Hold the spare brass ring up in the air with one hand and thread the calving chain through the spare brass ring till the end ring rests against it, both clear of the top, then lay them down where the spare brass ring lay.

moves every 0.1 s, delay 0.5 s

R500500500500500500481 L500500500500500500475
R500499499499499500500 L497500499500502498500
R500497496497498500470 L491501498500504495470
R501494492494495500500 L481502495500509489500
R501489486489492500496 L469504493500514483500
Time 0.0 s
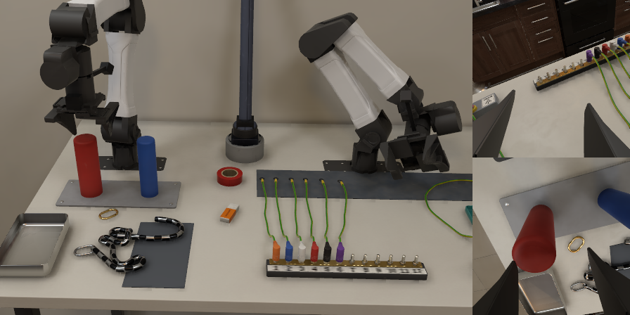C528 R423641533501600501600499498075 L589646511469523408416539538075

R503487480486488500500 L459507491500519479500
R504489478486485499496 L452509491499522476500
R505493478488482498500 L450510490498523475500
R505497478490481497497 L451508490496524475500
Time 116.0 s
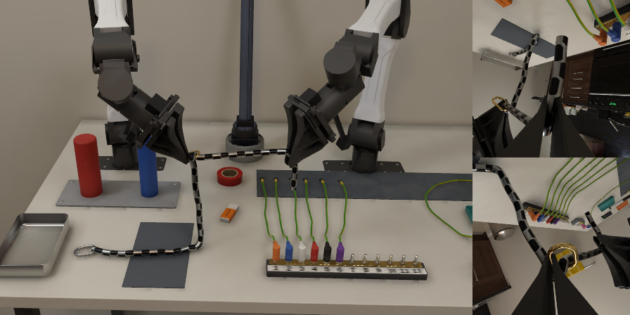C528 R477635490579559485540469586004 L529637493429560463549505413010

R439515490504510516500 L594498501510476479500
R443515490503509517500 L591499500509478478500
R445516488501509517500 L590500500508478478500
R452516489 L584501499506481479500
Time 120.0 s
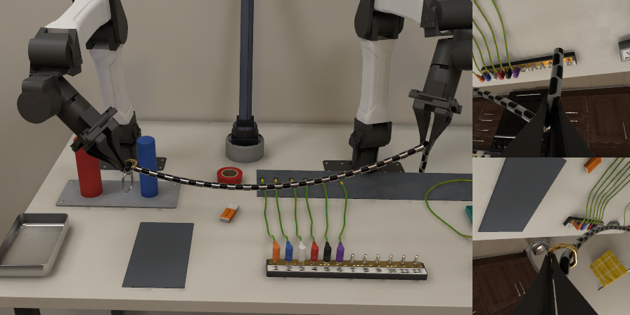C528 R449637487570570483558460571004 L591631495471587461586506449010

hold
hold
hold
hold
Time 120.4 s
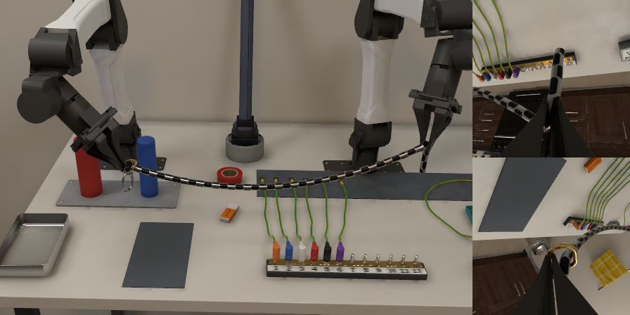C528 R449637487570570483558460571004 L591631495471587461586506449010

hold
hold
L513497496
L515497496
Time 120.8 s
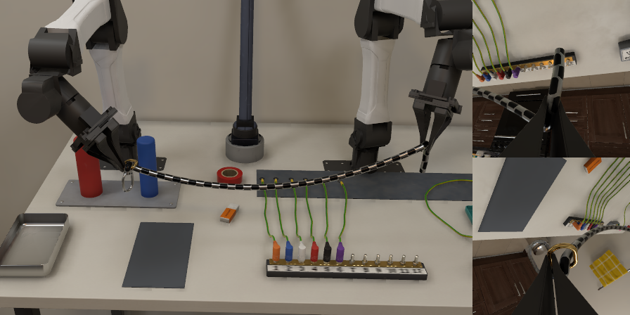C528 R449637487570570483558460571004 L591631495471587461586506449010

L518498496
L520498497
L522498498
L523497498
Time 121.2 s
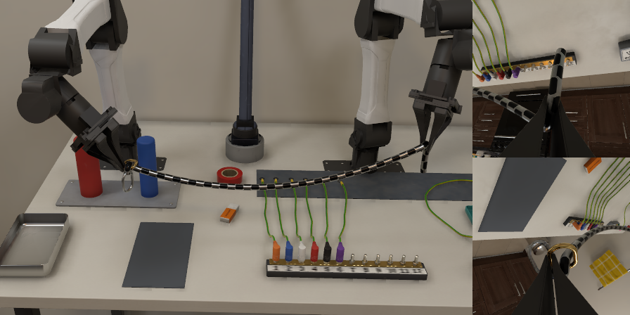C528 R449637487570570483558460571004 L591631495471587460586506449010

L524496498
L524496497
L520497497
L516497497
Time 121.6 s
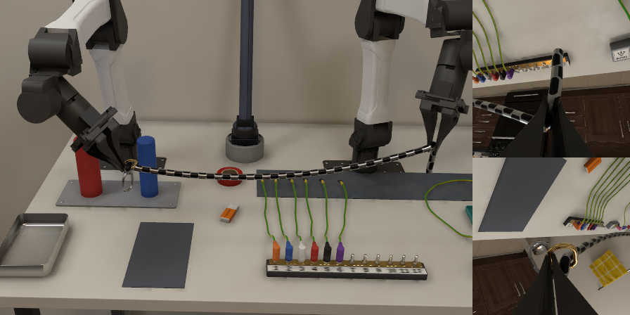C528 R449637487570570483558460571004 L595631495472587460586505450010

L512497497
hold
hold
hold
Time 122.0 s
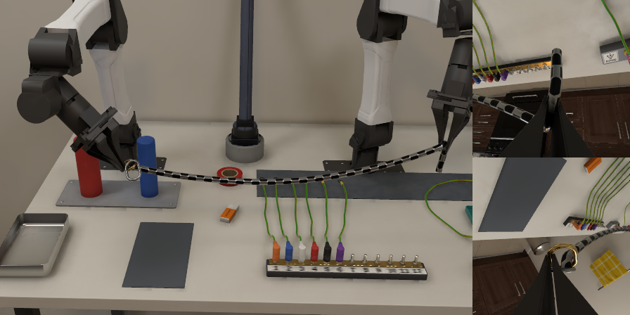C528 R449637487570570483558460571004 L600631495472587460586505450010

hold
hold
hold
hold
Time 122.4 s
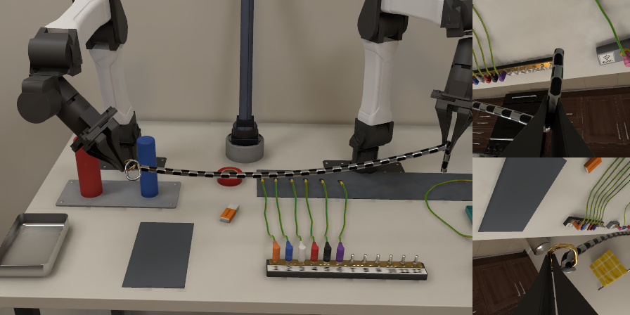C528 R449637487570570483558460571004 L602631496472587460586505450010

hold
hold
hold
hold
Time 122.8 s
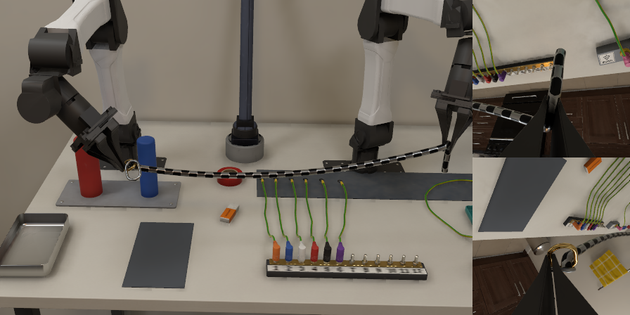C528 R449637487570570483558460571004 L602631496472587460586505450010

R492504497498499504500 L503495496
R490508499497497504500 L494493495497500498500
R488514502497495505500 L480487492495501499500
R486520506497494505500 L468482490493501500500
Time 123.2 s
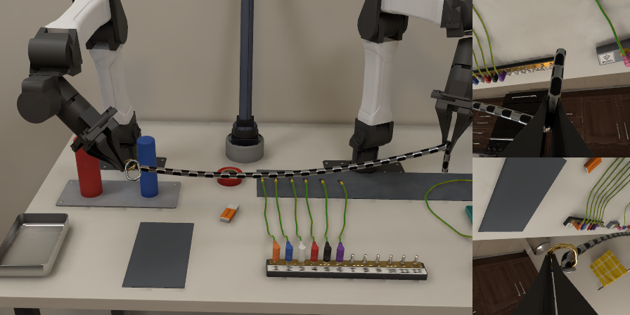C528 R449637487570570483558460571004 L602631496472587460586505450010

R484524509497492506500 L455478488491502500500
R484525510496491506500 L449477488490502501500
R485524510494490506500 L446477488490502502500
R486524511494490506500 L446478488491502502500
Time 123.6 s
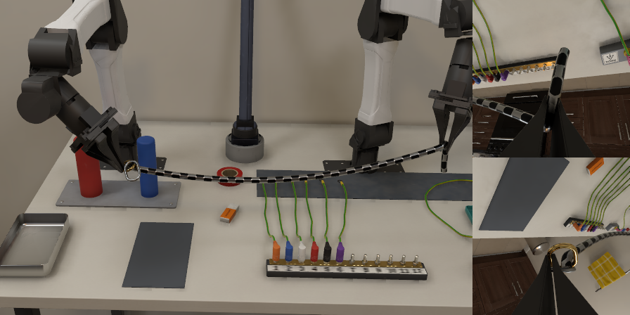C528 R448638487569570483556462574004 L599630495471587461586506449010

R486523513494491506500 L446478488491502502500
R485522514494492505500 L446475487490501503500
R484522516494493505500 L446472486489501503500
R484523517494493505500 L445471485489502504500
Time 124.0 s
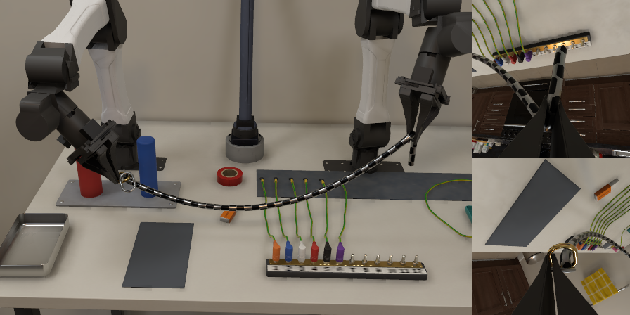C528 R444647491567573489549467581004 L580624492466583455583505445010

R485524517495493504500 L444474485490502504500
R485524516495493504500 L443477485490502504500
R487524514495494504500 L441478485491502505500
R490524512496495504500 L441478484491502505500
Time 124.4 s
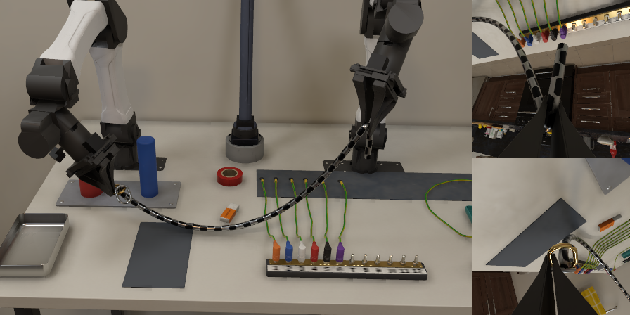C528 R439657497564577493541474588004 L558618489460578452581505441010

R491523509496495504500 L442483483492502504500
R492522507497496504500 L443491483494503503500
R494517505497497503500 L446504484497503501500
R495514504498497502500 L448516483500503499500
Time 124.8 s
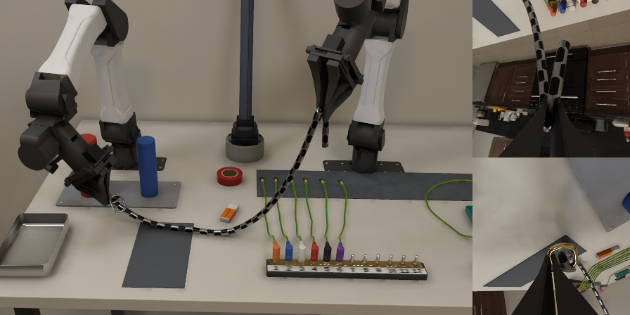C528 R434667503561579496533479592004 L536611486454571446578503437010

R496509503 L451526484503504497500
R497506503500499502510 L454530485504504496500
R497505504501500502509 L458536489504503496500
L463541494504503496500
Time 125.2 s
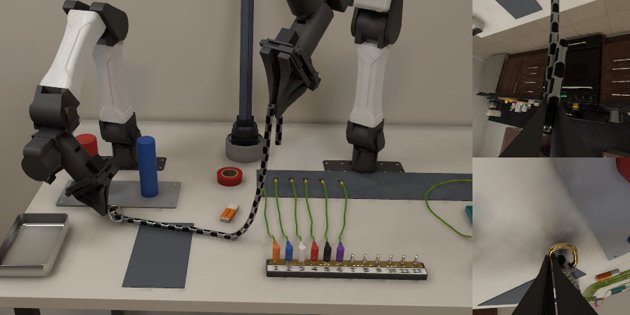C528 R432676507558581496529484594004 L515608482450567445575502434010

L466547497504502496500
L467548497504502496500
R497501504 L468550498504502496500
R497497504 L470553498504502496500
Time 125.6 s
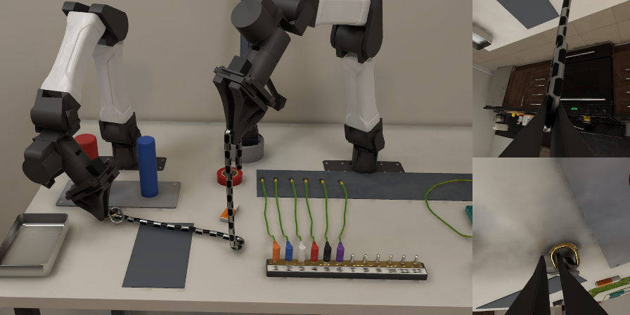C528 R432678507558582495527486595013 L500618478451572451571502430010

R496489503 L472553498503502497500
R494478502 L473550498502502497500
R492465499 L477546498501501498500
R492457498 L480545498501500498500
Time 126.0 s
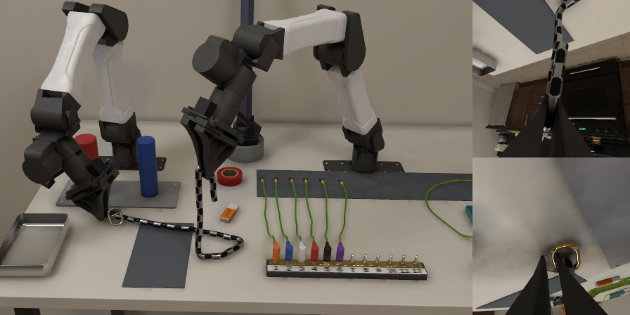C528 R432678507558582495527486595013 L486638477455579460568502427010

R492454498 L483542497500500499500
R492456499 L485540498501500499500
R492465500 L489532499501500499500
R494475501 L493525500501500499524
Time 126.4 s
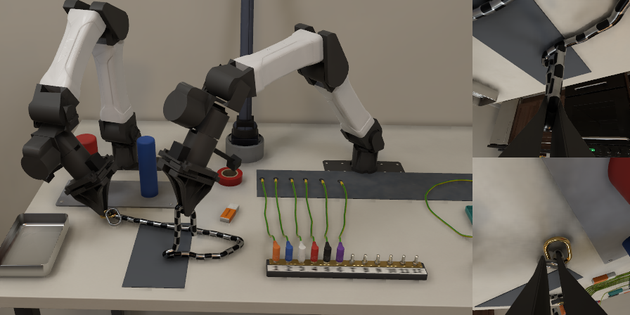C528 R431673508558582497527484595013 L477658478458584466566502424010

R496485501 L495514500
hold
R496494500 L499513503501500498500
hold
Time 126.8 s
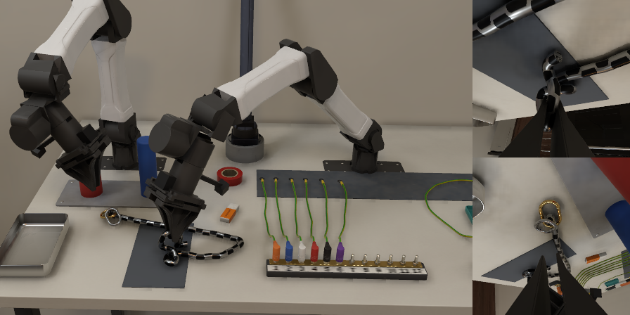C528 R429658508557582497528484595013 L471672477458585467565503424010

hold
L500512503
L502508504
L506502507
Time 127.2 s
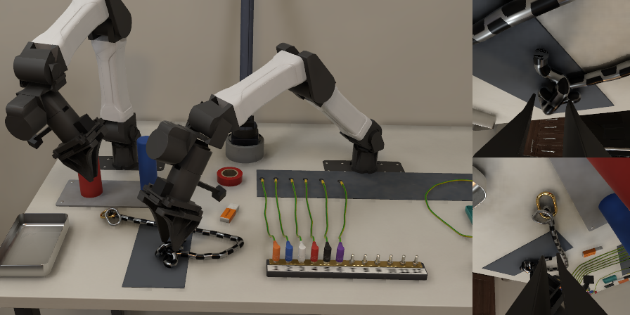C528 R428654508558582497527484595013 L470673476457584467565503424034

L513489513
L519472519
L521456520
L519450519
L515458515
L513473513
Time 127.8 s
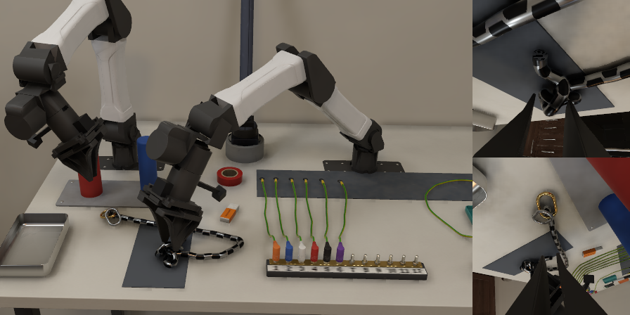C528 R428654508558582497528484595013 L470673477458584467565503424034

L509488510
hold
L504498505
hold
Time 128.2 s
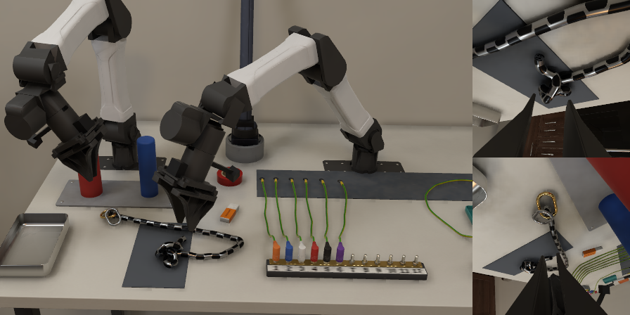C528 R428654508558582497528484595013 L478663483459585468564502424034

hold
hold
hold
hold
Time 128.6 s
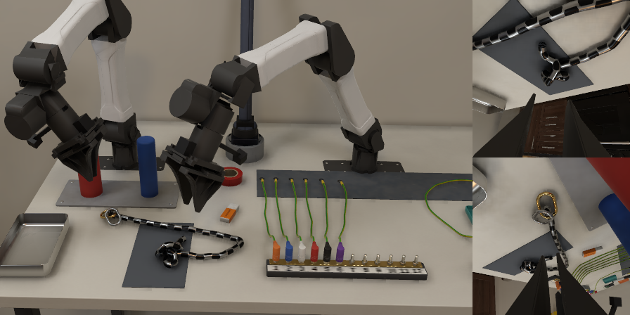C528 R428654508558582497528484595013 L481657485458585467564502424034

hold
hold
hold
hold
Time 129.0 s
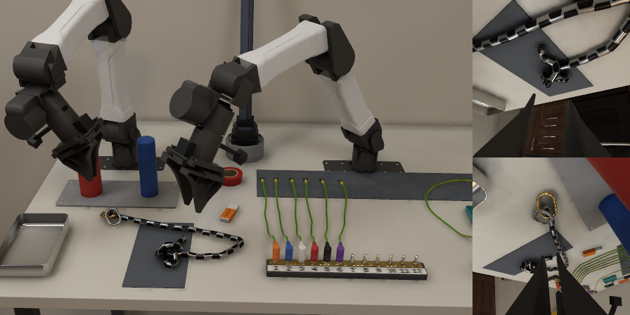C528 R428654508558582497528484595013 L481657485458585468564503424034

hold
hold
hold
hold
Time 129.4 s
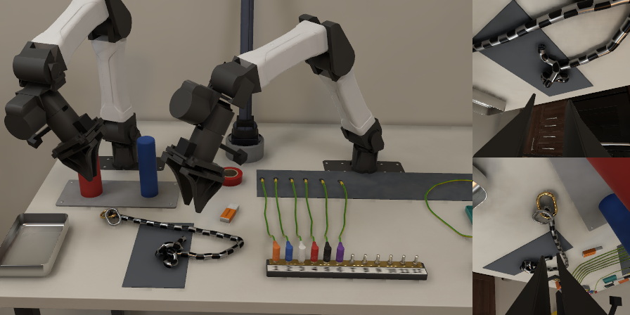C528 R428654508558582497528484595013 L481657485458585468564503424034

hold
hold
hold
hold
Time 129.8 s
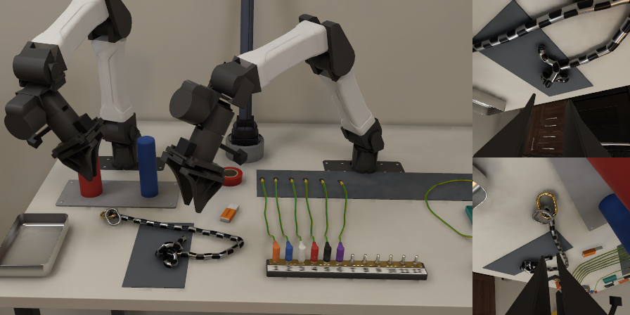C528 R428654508558582497528484595013 L481657485458585468564503424034

done
